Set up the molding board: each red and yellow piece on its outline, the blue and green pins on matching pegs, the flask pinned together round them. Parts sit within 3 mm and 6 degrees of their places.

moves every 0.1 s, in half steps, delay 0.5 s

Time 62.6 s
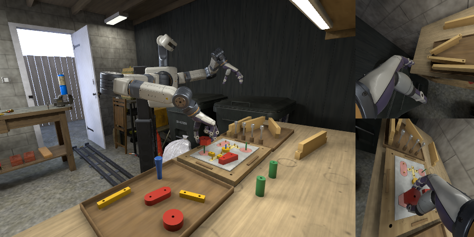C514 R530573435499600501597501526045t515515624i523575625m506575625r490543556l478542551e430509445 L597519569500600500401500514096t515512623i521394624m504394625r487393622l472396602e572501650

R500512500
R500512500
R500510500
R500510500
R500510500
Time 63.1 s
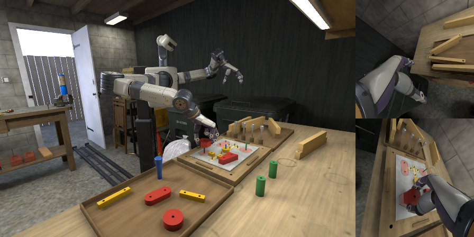C514 R530576435499600501597500526045t515515624i523575625m506575625r490543556l478542551e431509445 L597519569500600500401500514096t515512623i521394624m504394625r487393622l472396602e572501650

R502510499
R502510499e498508501
R500510500
R500512500
R500510500
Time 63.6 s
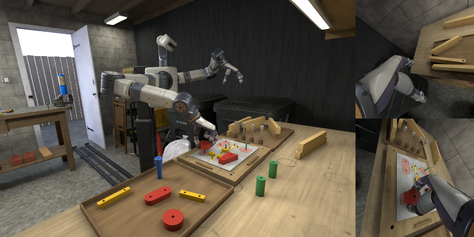C514 R530579435499600501597501526045t515515624i523575625m506575625r490543556l478542551e431509444 L597519569500600500401500514096t515512623i521394624m504394625r487393622l472396602e572501650

R500512500
R500512500
R500512500
R500512500
R500510500
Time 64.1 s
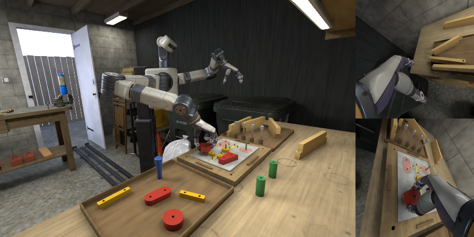C514 R530581435499600501597500526045t515515624i523574625m506575625r490543556l478542551e431510444 L597519569500600500401500514096t515512623i521394624m504394625r487393622l472396602e572502650

R500510500
R500508500
hold
hold
hold
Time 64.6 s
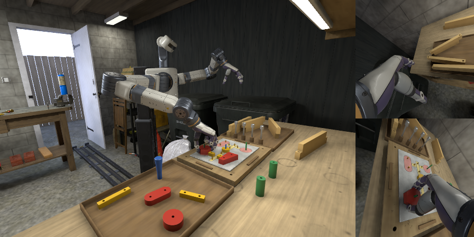C514 R530585435499600501597501526045t515515624i523575625m506575625r490543556l478542551e432511443 L597519569500600500401500514096t515512623i521394624m504394625r487393622l472396602e572502650

Rt500512499i500494499m500495499
R500500500t500501500i500500501m500499500
Rt500498500i500502500m500502500
R500498500t500496500i500504500m500504500
R500486500t500491500i500511499m500511500r500499502l500499501
R500470500t500493500r500496503l500498505
R500442500t500497500i500506500m500506500r500499505l500499504
R500418500t500501500r500499504
R500404500r500501505l501499504
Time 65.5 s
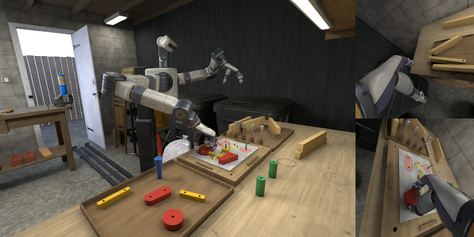C514 R530585435499600501597501526049t515512625i523576626m506576625r490543556l478542551e433511443 L597519569500600500401500514096t515512623i521394624m504394625r487393622l472396602e572502650

R500406500l501499504
R500424500r500500503l501499504
R502450499r500500502
R502476499l500500501
Rr500499501
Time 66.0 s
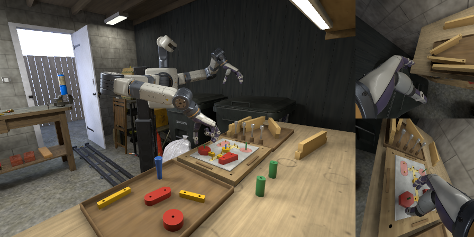C514 R530569435499600501597500526065t515507625i523587626m506586625r490541562l478540556e429509445 L597519569500600500401500514096t515512623i521394624m504394625r487393622l472396602e572502650

hold
hold
B500500496
B500500483
B500500465
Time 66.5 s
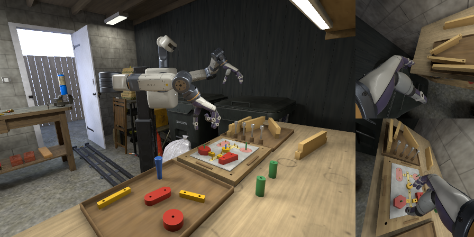C514 R530558435499600501597501526065t515507625i523587626m506586625r490541565l479539560e429508446 L597519569500600500401500514096t515512623i521394624m504394625r487393622l472396602e572502650

B500500448
R497502497 B500500437
B500500434
B500500436
B500500446
B500500460
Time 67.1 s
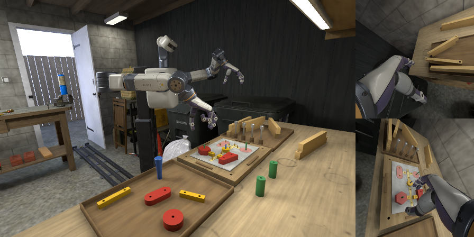C514 R524558432499600501598501522065t515507625i523587626m506586625r490540566l479539560e423508447 L597519563500600500402500518096t515512623i521394624m504394625r487393622l472396602e575502645

B500500478
hold
hold
hold
hold
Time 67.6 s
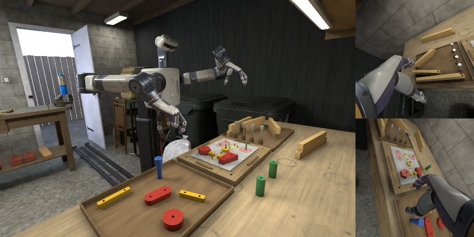C514 R490558422500600501600500499065t515507625i523587626m506586625r490540566l479539560e396508460 L591519534500600500408500539096t515512623i521394624m504394625r487393622l472396602e588502619

hold
R492504488500504500500t500506500i500494500m500493500
R484510475499510498500t500511500i500489500m500488500
R470518455499520496500t500511500i500490500m500493500
R457522438498528494500t500503500i500495500m500495500
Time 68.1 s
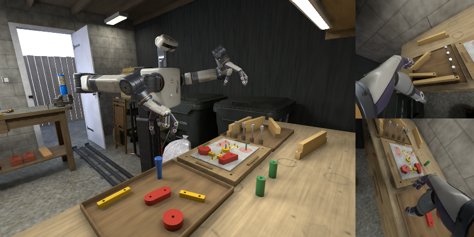C514 R485558422500600501600501496065t515507625i523587626m506586625r490540566l479539560e391508463 L589519529500600500410500543096t515512623i521394624m504394625r487393622l472396602e589502614

R447528426498534494500t500503500i500498500
R445530418498536494500t500504499i500497499m500497499l500500499
R444532416498536494500t500502500i500499500m500499500l500501500
R444532414496536495500
R444532416494538495500t500499500
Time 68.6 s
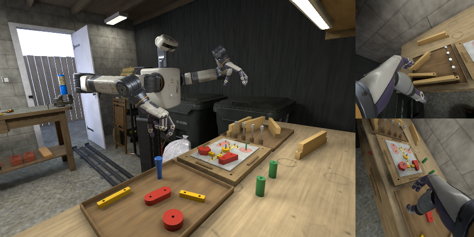C514 R480560415501600501599499486044t515517625i523576626m506577625r490540566l479539560e390508465 L589519529500600500410500543096t515512623i521394624m504394625r487393622l472396602e589502614

R444532416494538495500
R444536416494536495500l500499500
R447540420494534495500e512514484
R457550438495528497500e512518484
R470558455498522499500
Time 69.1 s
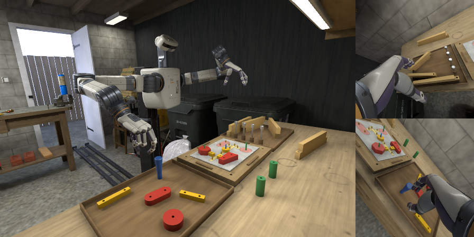C514 R468567396506600499591494459040t515519625i523574626m506574625r490540566l478539560e389509466 L589519529500600500410500543096t515512623i521394624m504394625r487393622l472396602e589502614

R485550477
R495538491498504501500
R500518500
R501506502
hold
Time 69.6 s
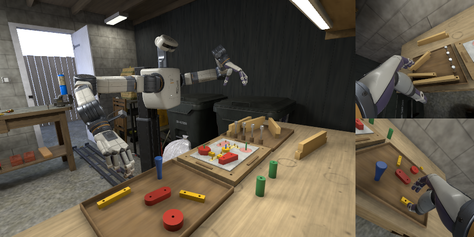C514 R454577376509599493574489434041t515519624i523575626m506574625r490540566l478539560e391512462 L589519529500600500410500543096t515512623i521394624m504394625r487393622l472396602e589502614

hold
hold
R502506501t500505500i500494500m500495500
R502514501
R502524501i500494500m500495500
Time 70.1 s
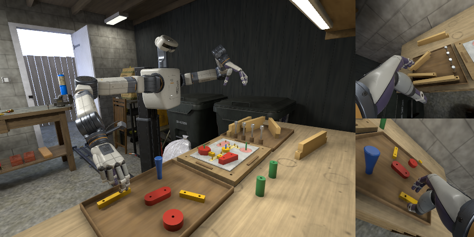C514 R453585373509599492571488430041t515519624i523575626m506574625r490540566l478539560e393514460 L589519529500600500410500543096t515512623i521394624m504394625r487393622l472396602e589502614

R502528501t500504500i500494500m500495500
R501526502t500504500i500494500m500495500
R500518500t500504500i500494500m500495500
R500510500t500504500i500494500m500495500
Rt500504500i500494500m500495500
Rt500504500i500493499m500495500
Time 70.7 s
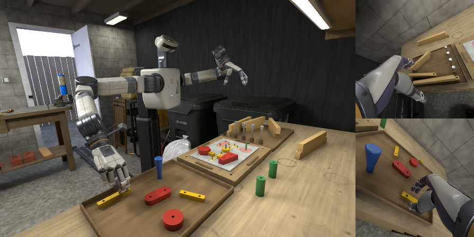C514 R453588373509599492571488430031t515523624i523569626m506569625r490540566l478539560e394514460 L589519529500600500410500543096t515512623i521394624m504394625r487393622l472396602e589502614

Rt500505500i500493499m500495500
Rt499500500i500499500m500495500
Rt500505499i499497499m500498499
Rt501514496i498493497m500496497r500501498l501501498
Rt502522493i498490496m499493496r500500497
